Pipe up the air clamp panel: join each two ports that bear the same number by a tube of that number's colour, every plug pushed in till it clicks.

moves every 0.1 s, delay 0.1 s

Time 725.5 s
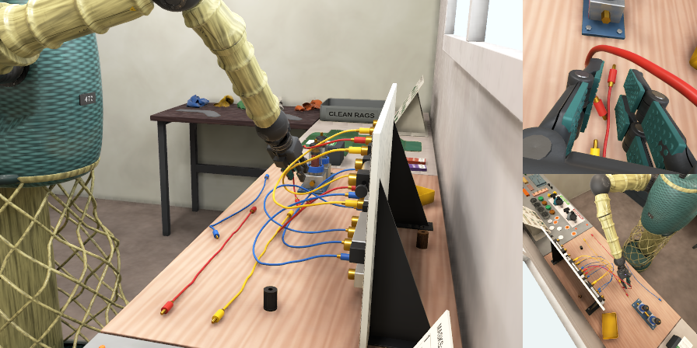C516 R528607626533571562588500453025e462484515

R480472482
R481469483
R482467484
R484466487500499500500
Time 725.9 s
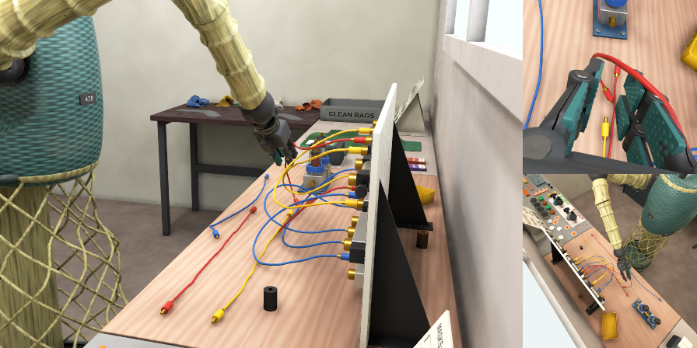C516 R519594618533571562588500452025e455472506

R485465489
R486464490
R488464491
R490469493
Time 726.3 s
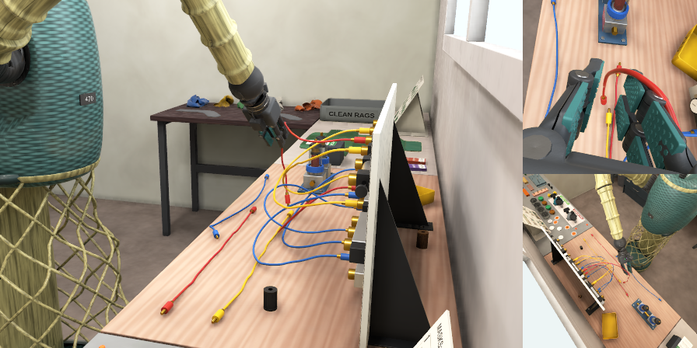C516 R512577612533571563588500453025e445456502

R492477496
R496487498
hold
hold
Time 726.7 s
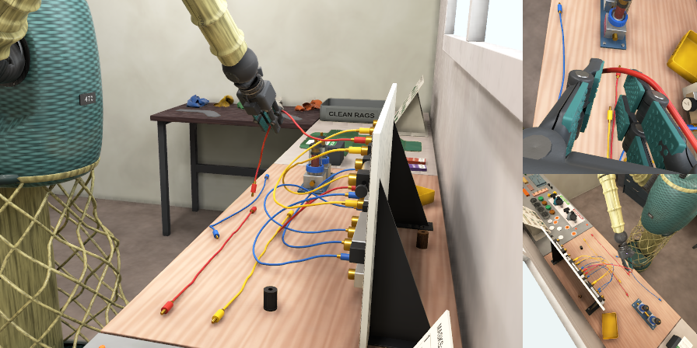C516 R509568610533571563588500453025e438446503

hold
hold
hold
hold
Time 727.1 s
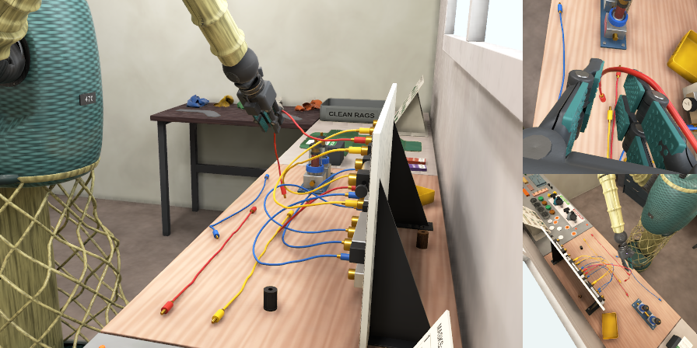C516 R509568610533571563588500453025e438446503

hold
hold
hold
hold
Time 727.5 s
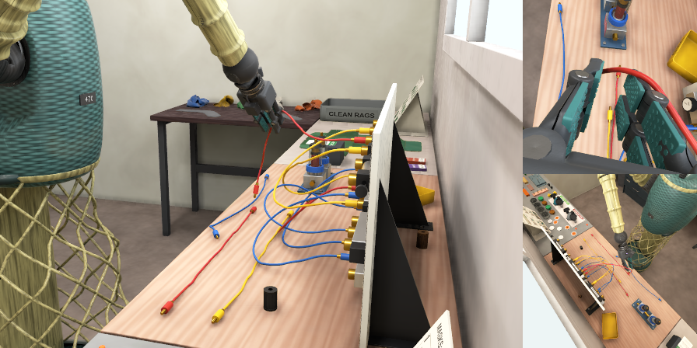C516 R509568610533571563588500453025e438446503

hold
hold
hold
hold
